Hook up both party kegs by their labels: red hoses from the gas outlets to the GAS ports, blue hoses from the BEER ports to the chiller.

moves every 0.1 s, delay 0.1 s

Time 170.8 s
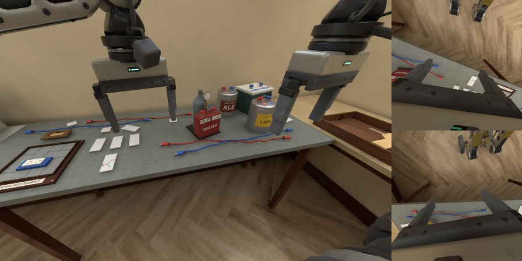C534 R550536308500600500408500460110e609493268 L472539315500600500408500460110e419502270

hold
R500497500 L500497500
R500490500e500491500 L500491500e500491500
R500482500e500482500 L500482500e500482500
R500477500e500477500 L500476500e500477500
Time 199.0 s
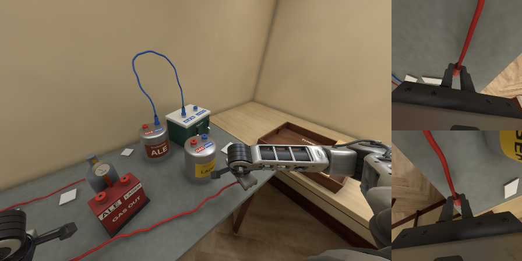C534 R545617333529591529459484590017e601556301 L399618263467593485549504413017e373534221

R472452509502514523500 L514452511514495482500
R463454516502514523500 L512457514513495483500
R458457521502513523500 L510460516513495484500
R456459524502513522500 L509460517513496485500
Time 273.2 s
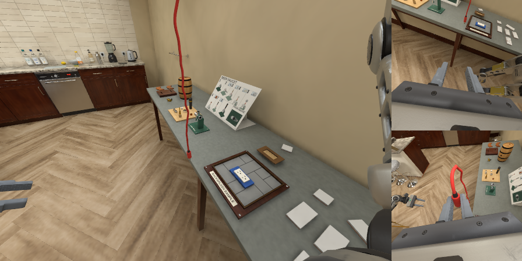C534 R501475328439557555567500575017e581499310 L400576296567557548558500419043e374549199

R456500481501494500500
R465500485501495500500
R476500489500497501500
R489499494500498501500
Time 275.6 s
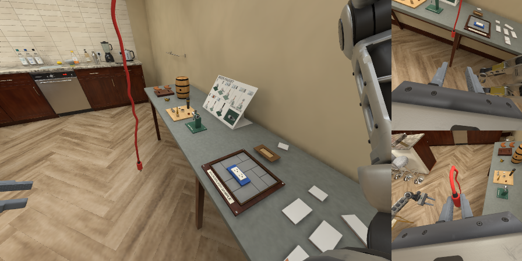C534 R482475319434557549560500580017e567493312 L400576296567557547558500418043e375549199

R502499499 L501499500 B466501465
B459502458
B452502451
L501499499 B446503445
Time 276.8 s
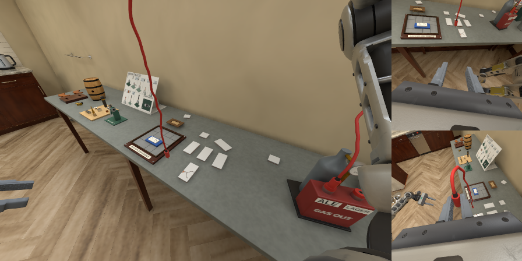C534 R483475320434557549560500580017e567494312 L400576297567557547558500418043e374549199

B432505429
B434504432
B437504435
R499499499 B441503440
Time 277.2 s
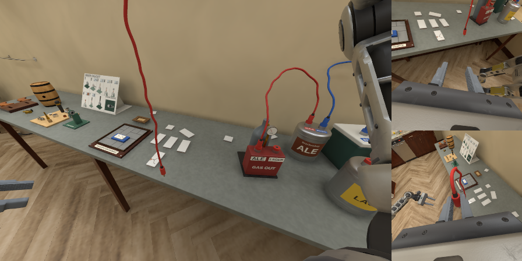C534 R483475320434557549560500580017e563494317 L400576297567557547558500418043e373549199

B446503445
B452502450
B458502456
L499501500 B465501463
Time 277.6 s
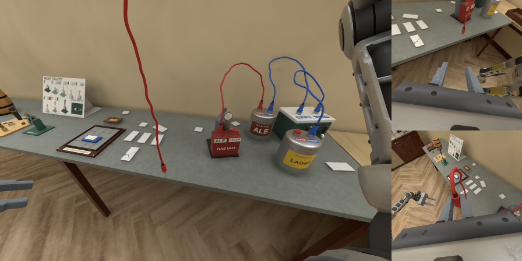C534 R483475319434557549560500580017e564494316 L400576297567557548558500419043e374549199

B472501471
R498501501 B479500479
B486500486
L499500500 B494500493
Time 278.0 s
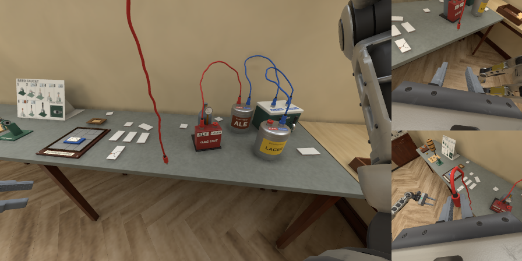C534 R483475319434557549560500580017e567494313 L400576297567557548558500419043e374549199

R499500501 B501500493
B506500483
B510500468
L501500501 B513499454
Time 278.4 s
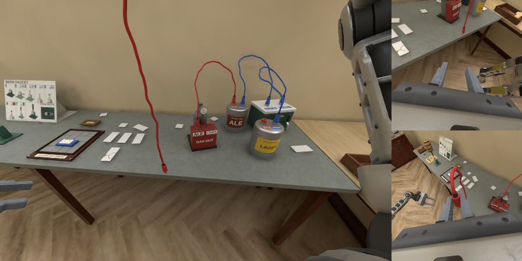C534 R482475319434557549560500580017e567494313 L400576296567557548558500419043e375549199

L501500501 B515499443
R501500501 L501500501 B518499435
L501500501 B520499429
R501500501 B520499426
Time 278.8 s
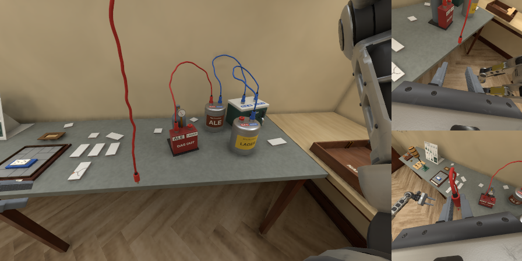C534 R483475319434557549560500580017e565494313 L400576297567557548558500418043e375549195

B520498426
B520498430
B518499436
B515499444
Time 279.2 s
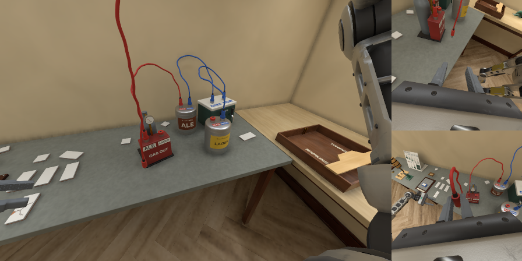C534 R483475320434557549560500580017e565494313 L400576297567557547558500418043e375549195

R499499498 B512499454
B509500467
L499500499 B505500481
hold
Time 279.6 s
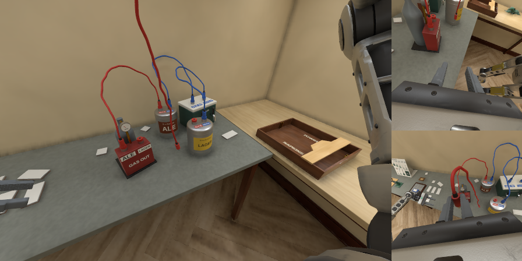C534 R483475319434557549560500580017e566493312 L400576297567557547558500418043e374549198

R499500499 L499500498
hold
R499500500
hold
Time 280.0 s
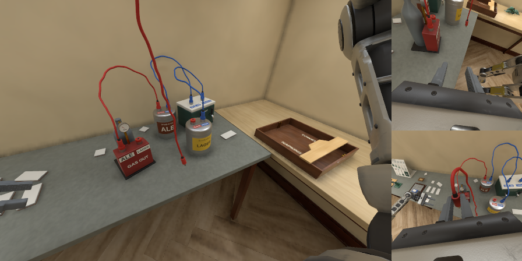C534 R482475319434557549560500580017e567494313 L400576296567557548558500419043e374549199

hold
hold
R500500500
hold
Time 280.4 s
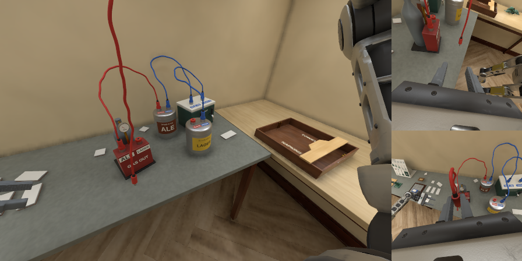C534 R482475319434557549560500580017e567493312 L400576296567557548558500419043e374549199

hold
hold
hold
hold
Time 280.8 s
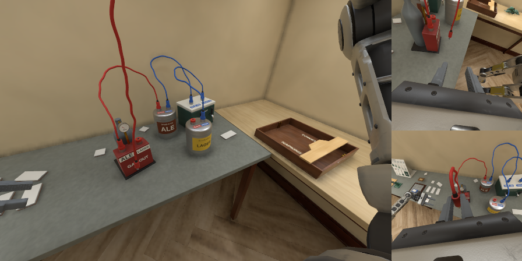C534 R482475319434557549560500580017e567494312 L400576296567557548558500419043e374549199

hold
hold
hold
hold
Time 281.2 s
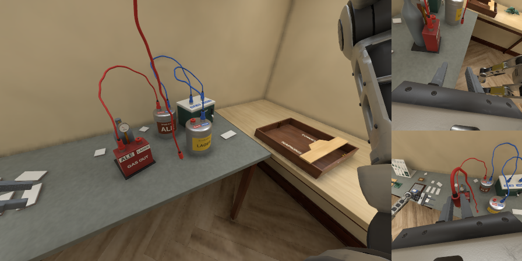C534 R482475319434557549560500580017e567494312 L400576296567557548558500419043e374549199

hold
hold
hold
hold
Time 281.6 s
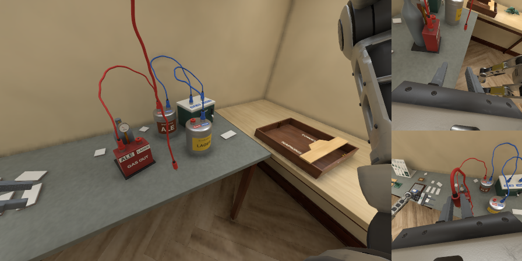C534 R482475319434557549560500580017e567494312 L400576296567557548558500419043e374549199

hold
hold
hold
hold
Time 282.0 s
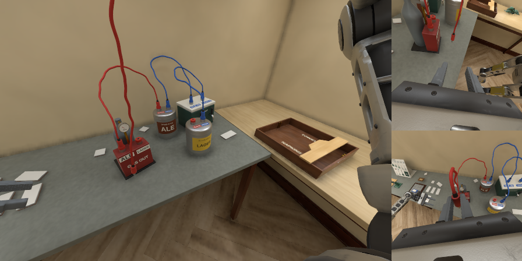C534 R482475319434557549560500580017e567494312 L400576296567557548558500419043e374549199

hold
hold
hold
hold
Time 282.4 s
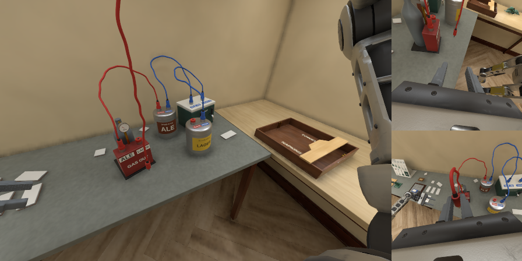C534 R482475319434557549560500580017e567494312 L400576296567557548558500419043e374549199

hold
hold
hold
hold
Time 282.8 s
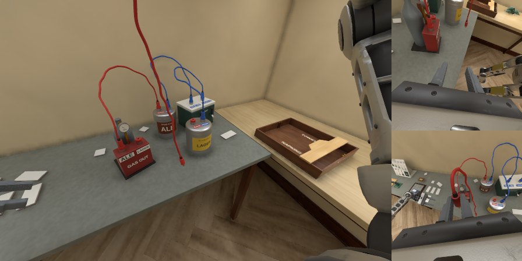C534 R482475319434557549560500580017e567494312 L400576296567557548558500419043e374549199

hold
hold
hold
hold
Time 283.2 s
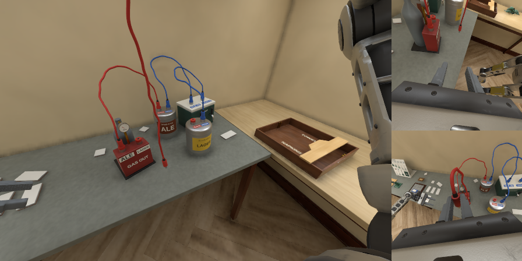C534 R482475319434557549560500580017e567494312 L400576296567557548558500419043e374549199

hold
hold
hold
hold
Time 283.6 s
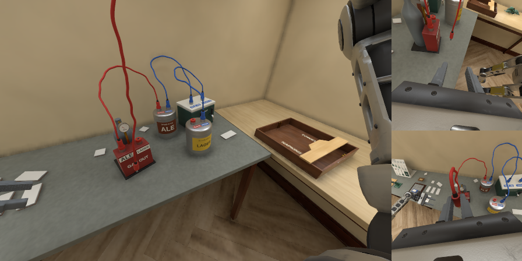C534 R482475319434557549560500580017e567494312 L400576296567557548558500419043e374549199

hold
hold
hold
hold
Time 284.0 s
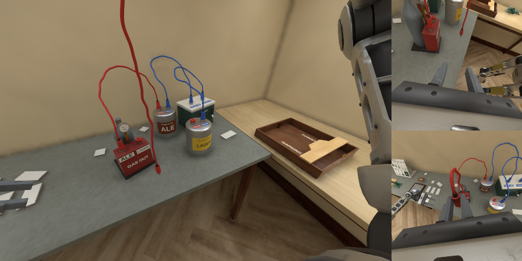C534 R482475319434557549560500580017e567494312 L400576296567557548558500419043e374549199

hold
hold
hold
hold
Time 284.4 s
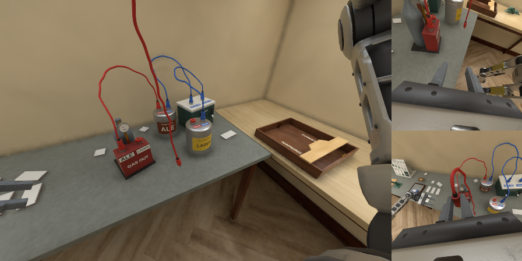C534 R482475319434557549560500580017e567494312 L400576296567557548558500419043e374549199

hold
hold
hold
hold
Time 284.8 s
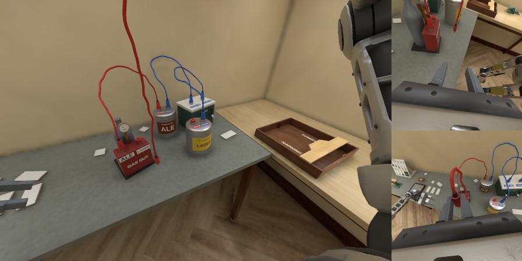C534 R482475319434557549560500580017e567494312 L400576296567557548558500419043e374549199

hold
R500510500 L508507505
R500521500 L516514511501501499500
R500527501 L524521518501502498500
